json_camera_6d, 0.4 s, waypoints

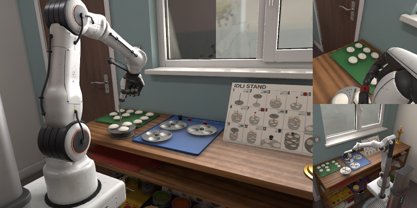R -180 -16 1271, -32 90 29, 12 -26 96, 6, tips 24 47 154, 26 84 157, 9 64 89, -14 60 80, -31 59 73. Base. Camera 1312, -6 -97 -25
{"arm": {"position": [-0.180, -0.016, 1.271], "rotation": [-0.938, -0.345, 0.025, 0.121, -0.260, 0.958], "gripper": 0.006, "thumb": [0.024, 0.047, 0.154], "index": [0.026, 0.084, 0.157], "middle": [0.009, 0.064, 0.089], "ring": [-0.014, 0.060, 0.080], "little": [-0.031, 0.059, 0.073]}, "base": [0.000, 0.000, 0.000]}

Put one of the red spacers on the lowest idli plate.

{"arm": {"position": [-0.190, -0.014, 1.274], "rotation": [-0.937, -0.348, 0.024, 0.121, -0.259, 0.958], "gripper": 0.000, "thumb": [0.026, 0.055, 0.151], "index": [0.027, 0.077, 0.154], "middle": [0.009, 0.064, 0.089], "ring": [-0.014, 0.061, 0.080], "little": [-0.031, 0.059, 0.073]}, "base": [0.000, 0.000, 0.000]}
